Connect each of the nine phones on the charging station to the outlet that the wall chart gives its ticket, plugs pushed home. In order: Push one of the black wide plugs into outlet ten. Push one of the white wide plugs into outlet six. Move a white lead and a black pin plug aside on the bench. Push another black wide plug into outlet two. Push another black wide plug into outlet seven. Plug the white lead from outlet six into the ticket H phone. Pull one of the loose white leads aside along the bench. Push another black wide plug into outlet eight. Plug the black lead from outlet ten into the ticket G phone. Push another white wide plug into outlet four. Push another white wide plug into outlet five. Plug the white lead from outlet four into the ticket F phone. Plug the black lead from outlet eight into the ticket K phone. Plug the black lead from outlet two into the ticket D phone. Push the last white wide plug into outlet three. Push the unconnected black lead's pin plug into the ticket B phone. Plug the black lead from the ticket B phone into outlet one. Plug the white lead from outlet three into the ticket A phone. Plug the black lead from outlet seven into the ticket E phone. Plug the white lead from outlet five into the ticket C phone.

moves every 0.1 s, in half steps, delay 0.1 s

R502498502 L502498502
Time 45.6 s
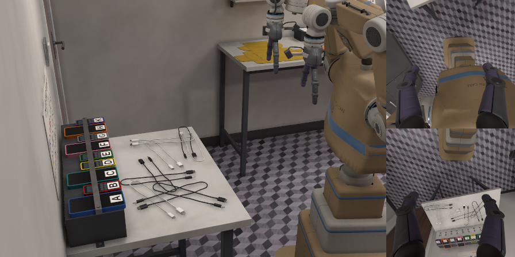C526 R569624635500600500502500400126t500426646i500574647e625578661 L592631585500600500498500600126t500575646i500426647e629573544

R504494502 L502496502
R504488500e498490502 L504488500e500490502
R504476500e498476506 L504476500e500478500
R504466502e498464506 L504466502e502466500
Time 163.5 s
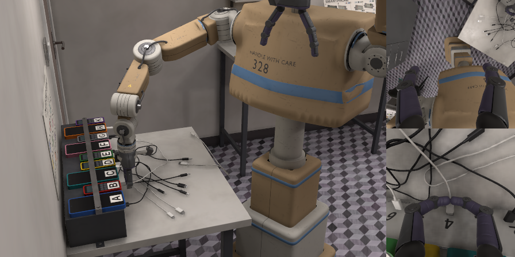C526 R443707569494599510528511405000t500492630i500507631e464607603 L560576524500600500428500569126t500575646i500426647e618517526

R490496496
R488494496t500505497i500492495
R486494498
R484496498t500506496i500491494
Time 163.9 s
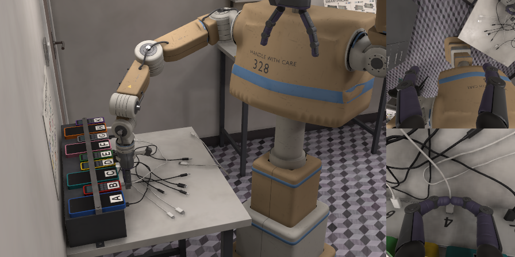C526 R442707569494599510528511405000t500491630i500507631e465607602 L560576523500600500428500569126t500575646i500426647e618517526

R484496496
R492496498t500507496i500489493
hold
Rt500508495i500488492
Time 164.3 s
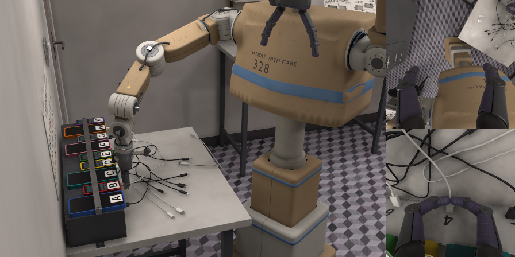C526 R441707568494599510528511405000t500492630i500507631e465607601 L560576523500600500428500569126t500575646i500426647e618517526

Ri500487492
R494496500i500488492
R500496500t500502497i500495495
R504498502t500496499i500504498
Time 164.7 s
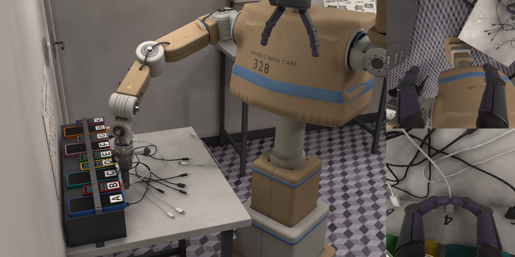C526 R441707568493599510528511405000t500492630i500507631e465607601 L560576523500600500428500569126t500575646i500426647e618517526

R504498502t500493500i500508499
R506488502t500493501i500510501
R510472504t500493501
R522464514500502500500t500498501i500503501e482472524
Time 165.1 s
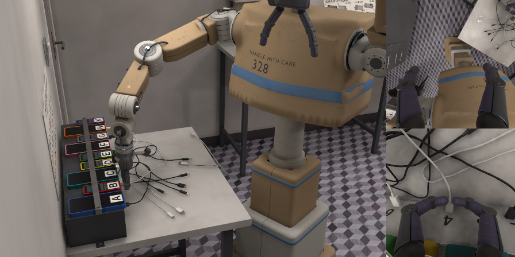C526 R441706568493599509528511405012t500485630i500514630e463606603 L559576523500600500428500569126t500575646i500426647e618517526

R540468530498506498500e474472544
R558476546496512498500t500501500
R572482563496518498500
R579488573496524498500
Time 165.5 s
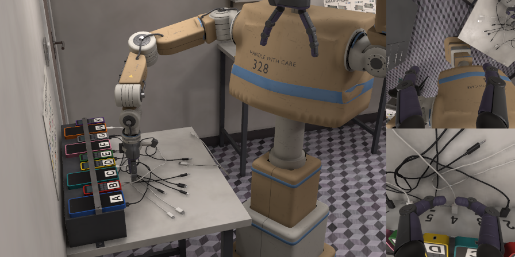C526 R450700576494600507521509403015t500484630i500516631e457601617 L560576524500600500428500569126t500575646i500426647e618517526

R581494575496526498500
R583496577496526498500
R583494577494528498500e496502566
R583494577494528498500
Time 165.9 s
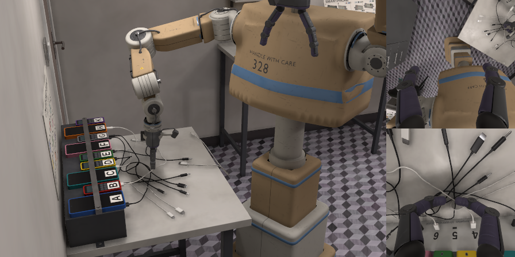C526 R467699592495600505503505400015t500484630i500516631e455603633 L560576524500600500428500569126t500575646i500426647e618517525

R583494577496526498500
R579496573496524500500
R572500565496520500500
R558506550498514498500
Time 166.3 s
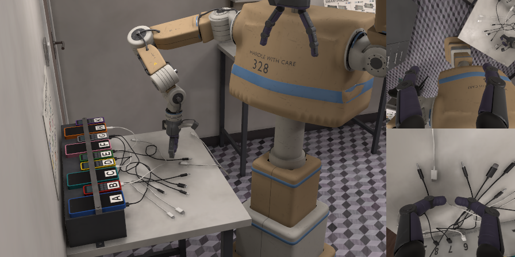C526 R484699608495600501484500401015t500484630i500515631e456606643 L560576524500600500428500569126t500575646i500426647e618517525

R540514536500510498500
R522514518500504500500
R510508508
R504500502500500500500
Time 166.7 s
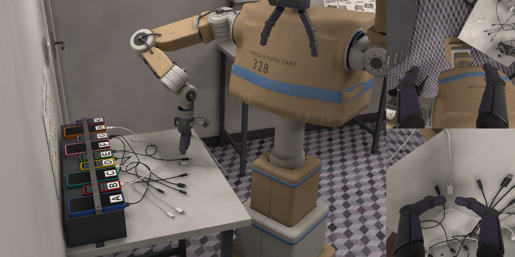C526 R491702615496600500478500402015t500484630i500515631e457609646 L559576524500600500428500569126t500575646i500426647e618517525

hold
hold
R510522496
R516546494
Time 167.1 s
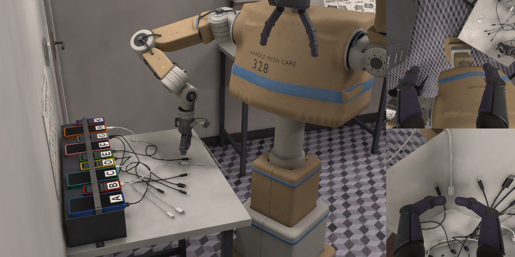C526 R491702614496600500478500402015t500484630i500515631e458610645 L560576524500600500428500569126t500575646i500426647e618517525

R514552496
R510548498
R506534498e506516496
R504520500
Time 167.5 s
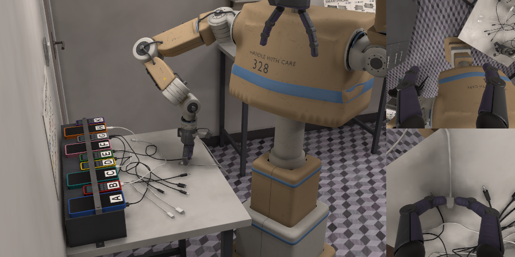C526 R493714614496600501478500402015t500484630i500515631e460617644 L559576524500600500428500569126t500575646i500426647e618517526

R502506500
hold
hold
Rt500505500i500495500
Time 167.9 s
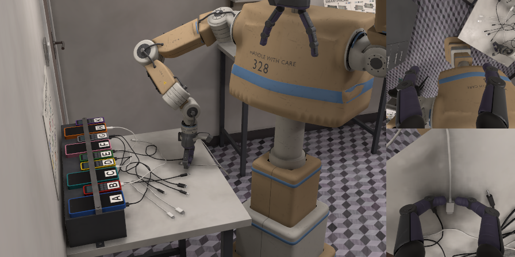C526 R493716614496600501478500402015t500484630i500516631e460617644 L560576524500600500428500569126t500575646i500426647e618517526

hold
R504498500i500495500
Rt500504500i500495500
R502498500i500495500
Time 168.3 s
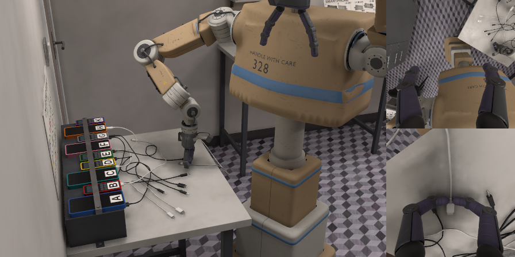C526 R493716614496600501478500402004t500489630i500510631e460617644 L559576524500600500428500569126t500575646i500426647e618517526

Rt500504500i500495500
Rt500504500i500495500
Rt500502498i500495497
Rt500503497i500493496
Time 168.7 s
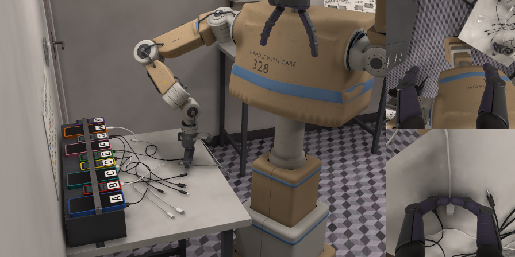C526 R493716614496600501478500402000t500492631i500507632e460617644 L560576524500600500428500569126t500575646i500426647e618517526

Rt500504497
hold
hold
hold
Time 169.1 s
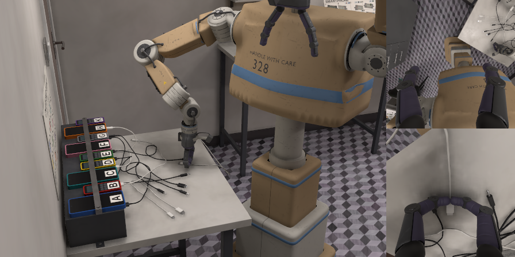C526 R493716614496600501478500402000t500492630i500507631e460617644 L559576524500600500428500569126t500575646i500426647e618517526

R490480496500498500500
R476464490500494500500
R460458484500488500500
R444456478500482500500
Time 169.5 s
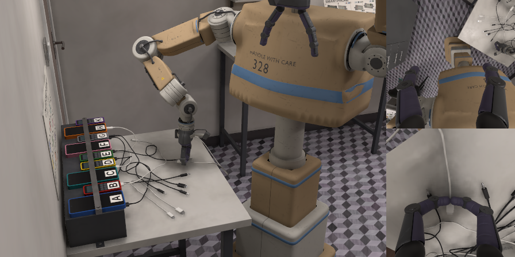C526 R488710612496600500483499402000t500492630i500507631e458612645 L559576524500600500428500569126t500575646i500426647e618517526

R438458474502480500500
R438460470502480500500
R440460464500480500500
R444462460500480500500
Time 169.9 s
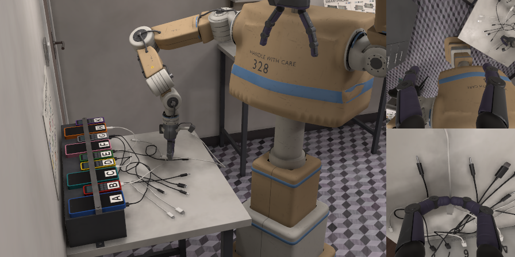C526 R474702605497600500498500400000t500492630i500507631e456604646 L559576524500600500428500569126t500575646i500426647e618517526

R444462458502480500500
R444462458502480502500e490468470
R448462458500480502500e492470470
R452464460500480500500
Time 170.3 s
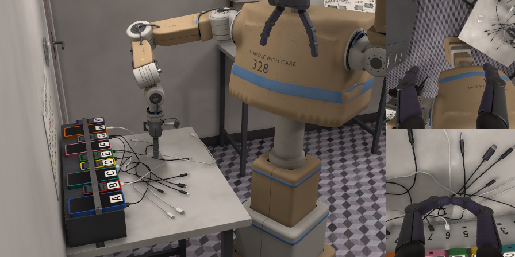C526 R462694595497600500513500401000t500492630i500507631e454598641 L559576524500600500428500569126t500575646i500426647e618517525

R464474470500486500500
R474480478500490502500
R488488488
R498494496
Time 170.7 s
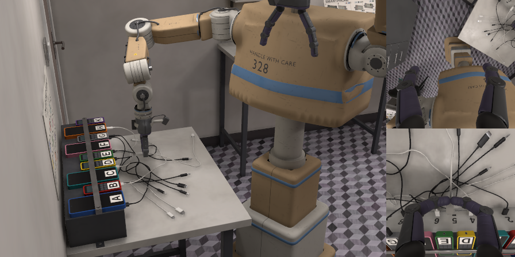C526 R455690590497600500521500402000t500492630i500507631e454596637 L559576524500600500428500569126t500575646i500426647e618517526

R502496500
hold
R502500500
R490512494500498500500
R476524488500494500500
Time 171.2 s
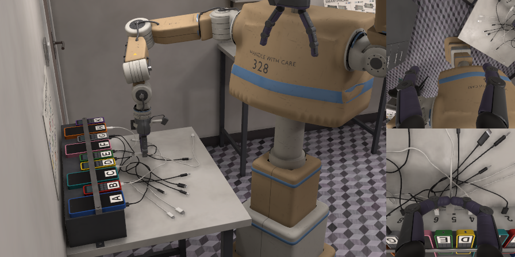C526 R454692590497600500522500402000t500492630i500507631e454597637 L560576524500600500428500569126t500575646i500426647e618517526

R466536484500492500500
R460546480498492502500
R464550482498494502500
R470548488500496502500
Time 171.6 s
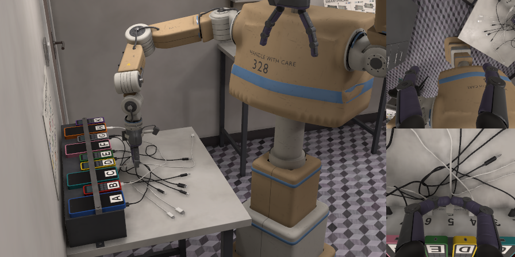C526 R446702586497600499527500404000t500492630i500507631e455602631 L559576524500600500428500569126t500575646i500426647e618517526

R480538494
R490524496
R496510500
R500500500
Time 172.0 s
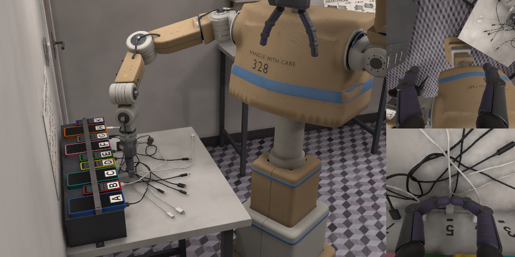C526 R442708585497600499528500404000t500492630i500507631e456606627 L559576524500600500428500569126t500575646i500426647e618517526

hold
hold
R502496500
R500494498506500502500
R496494494514500504500
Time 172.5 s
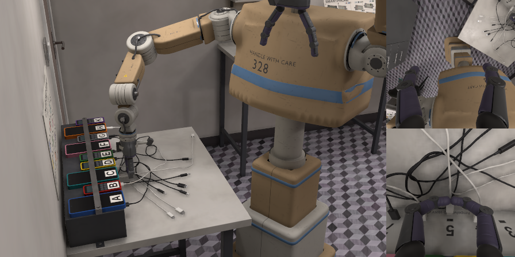C526 R442708585496600501528502404000t500492630i500507631e456606626 L559576524500600500428500569126t500575646i500426647e618517526

R494492492518500506500
R494492494514500504500
R494494498
R494496500
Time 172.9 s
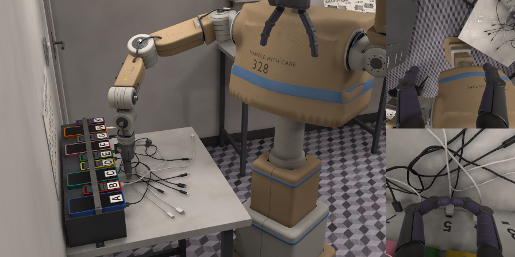C526 R440707584494599510528511405000t500492630i500507631e458606618 L560576523500600500428500569126t500575646i500426647e618517526

R494496498
R494496498
R494496498
R492494498i500493496
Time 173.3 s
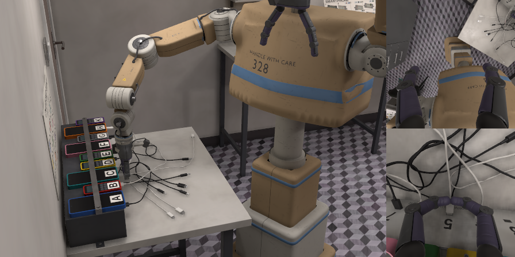C526 R438707583494599510528511405000t500492630i500507631e458606617 L560576524500600500428500569126t500575646i500426647e618517526

R492494498i500492495
R490494496t500505497i500491495
R488496496
R486496496t500506496i500490494
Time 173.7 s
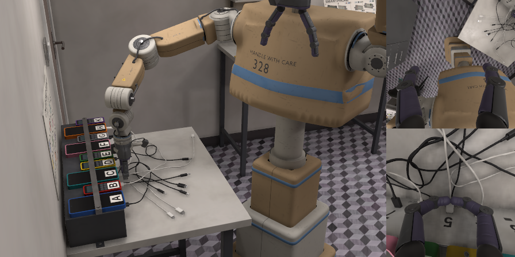C526 R438707583494599510528512405000t500492630i500507631e459606616 L560576524500600500428500569126t500575646i500426647e618517526

R484496496t500507496i500489493
Ri500488493
Rt500508495i500487492
R492494498
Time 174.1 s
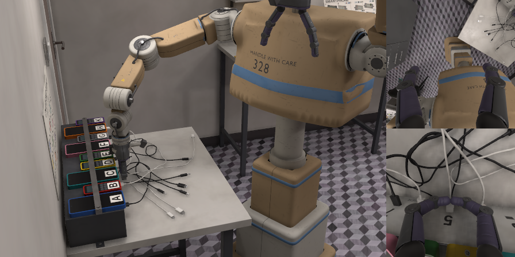C526 R436707583494599510528512405000t500492630i500507631e459606615 L560576523500600500428500569126t500575646i500426647e618517526

Rt500509494i500486491
Ri500486490
R496496498t500506495i500489492
R502496500t500500498i500499497
R504496500t500494500i500507499
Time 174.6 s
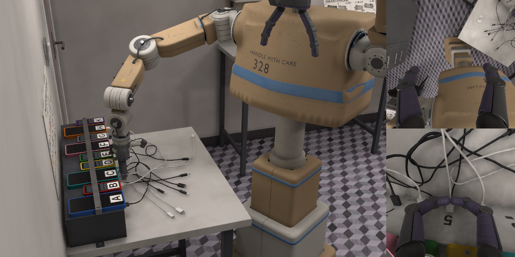C526 R437707583494599510528512405000t500491630i500507631e459606615 L560576523500600500428500569126t500575646i500426647e618517526

Rt500493501i500509500
R508482502t500492501i500510501
R514466506i500505501
R528458524t500498500
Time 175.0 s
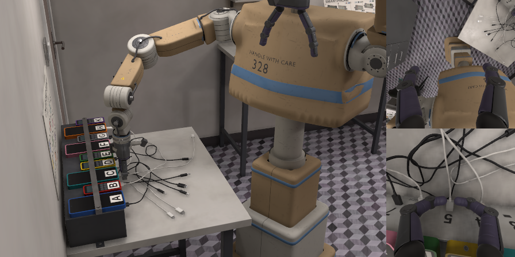C526 R437704583493599510528511405016t500483630i500516631e457604618 L559576523500600500428500569126t500575646i500426647e618517526

R540460546498502500500t500501500e482470560
R547462570498504498500i500499500
R551464588498506498500
R549468598496506498500
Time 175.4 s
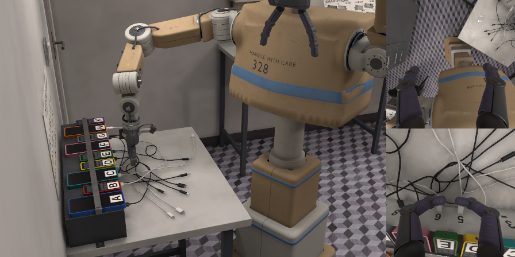C526 R447696597493599508525510404014t500484630i500515631e454598636 L559576524500600500428500569126t500575646i500426647e618517526

R541472602496506498500
R533474604498508496500
R527476610498508496500
R515480612496506498500
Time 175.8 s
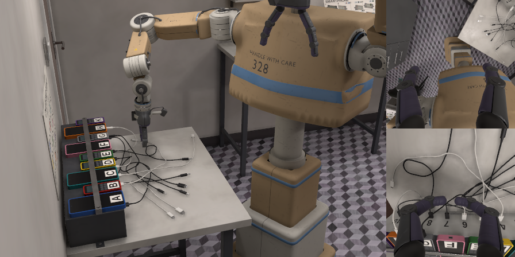C526 R453691620495600506520506402014t500484630i500515631e459595662 L559576524500600500428500569126t500575646i500426647e618517526

R505482612496506498500
R491488610496508498500
R479494608496508500500
R465504606496506500500
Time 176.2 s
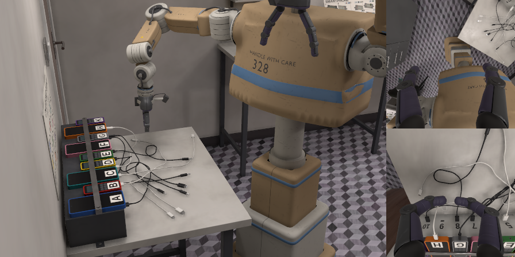C526 R451689644496600502515503401014t500484630i500515631e472591684 L560576524500600500428500569126t500575646i500426647e618517526

R455514600498506500500
R451528582498506500500
R452542562498504502500
R466546540498502502500
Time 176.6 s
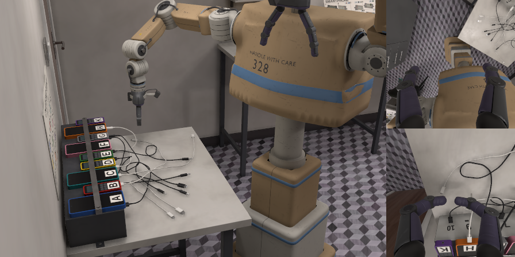C526 R440696662497600500511500401014t500484630i500515631e475590688 L559576524500600500428500569126t500575646i500426647e618517526

R486540516
R498522502500502502500
R502506500
R504498500
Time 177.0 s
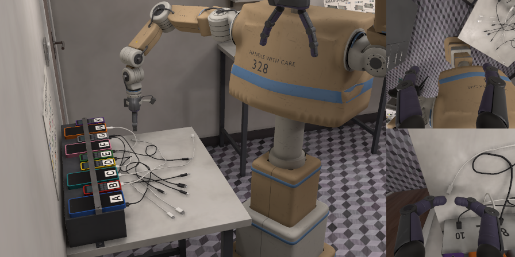C526 R438702664496600499510500401014t500484630i500515631e473592685 L559576524500600500428500569126t500575646i500426647e618517525

hold
R504498500
R510516498500504500500
R520538496500508500500
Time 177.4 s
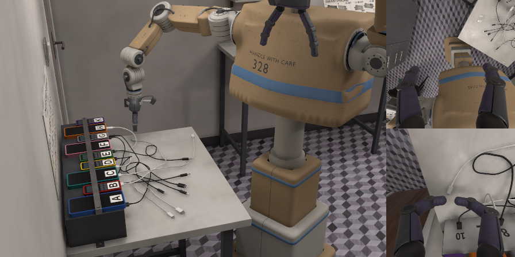C526 R439704664496600499509500400014t500484630i500515631e472592685 L560576524500600500428500569126t500575646i500426647e618517526

R518548496500510500500
R512548498500510500500
R508540500
R506524500
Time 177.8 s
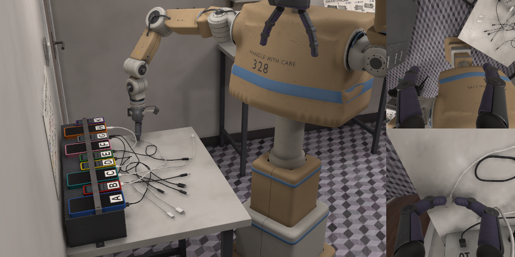C526 R441714663497600500503500400014t500484630i500515631e468596679 L559576524500600500428500569126t500575646i500426647e618517526

R504510500
hold
hold
Rt500503500i500496500
Rt500505500i500495500
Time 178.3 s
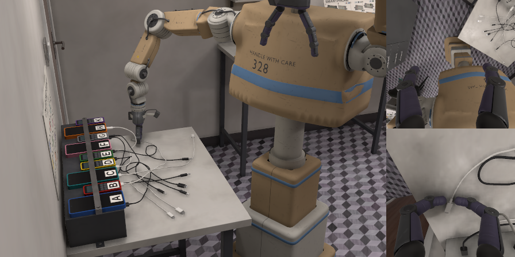C526 R441716663496600500503500400014t500484630i500515631e468597678 L560576524500600500428500569126t500575646i500426647e618517526

Ri500495500
Rt500504500i500495500
Rt500504500i500495500
Ri500495500
